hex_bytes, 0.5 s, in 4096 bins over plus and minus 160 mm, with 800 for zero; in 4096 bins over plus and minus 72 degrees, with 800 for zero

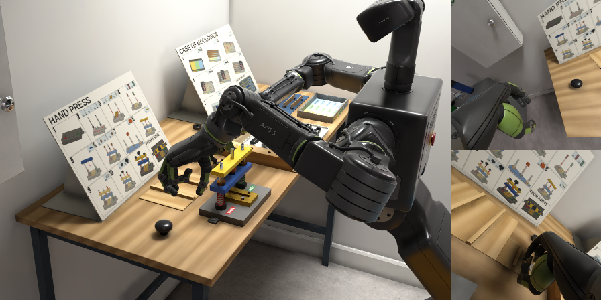R -4 806 1579, 0 100 0, -89 0 45, 5, tips 18 31 107, 18 57 108, 6 44 64, -9 41 57, -21 41 52. L -66 594 1050, -1 100 0, 100 1 -10, 36, tips 14 -21 124, 24 -72 125, 6 -72 126, -10 -40 66, -21 -39 60. Base. Camera 828, 1 43 90, 100 -2 0

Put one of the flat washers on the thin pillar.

A666AA386800800800F958008008008017FE80B8007F681A7F880C8237FC80180D800800800800800800A1C800800800800800800800800800800800800800800800800800800
